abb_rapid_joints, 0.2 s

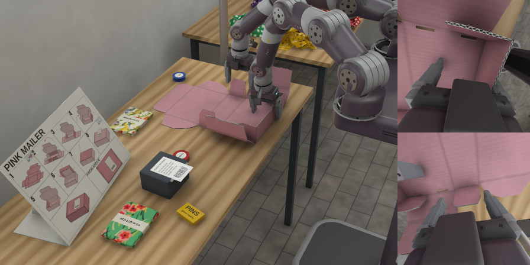R joints -7 73 4 57 0 46 -83, 589 -121 70, 0 0 -100, 100 0 0, 92. L joints -27 61 18 80 31 20 -92, 437 -47 18, -3 -19 -98, -100 0 3, 93. Torso joints 782. Base. Camera -181 1364 1076, 44 -67 -60, -85 -52 -5
T_ROB_R: MoveAbsJ [-7.2,73.0,3.7,57.0,0.3,46.3,-83.1], vmax, fine, tool0;
T_ROB_R: g_MoveTo 92.1;
T_ROB_L: MoveAbsJ [-26.9,61.2,17.7,80.2,31.3,20.3,-92.5], vmax, fine, tool0;
T_ROB_L: g_MoveTo 92.7;
Set_torso [782.2];
Set_base [0.0,0.0,0.0];

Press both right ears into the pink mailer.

T_ROB_R: MoveAbsJ [-7.2,74.8,4.1,55.9,0.3,45.2,-83.2], vmax, fine, tool0;
T_ROB_L: MoveAbsJ [-26.4,63.8,16.9,77.8,31.1,23.1,-92.4], vmax, fine, tool0;
T_ROB_L: g_MoveTo 93.1;
Set_base [-0.1,0.2,0.0];
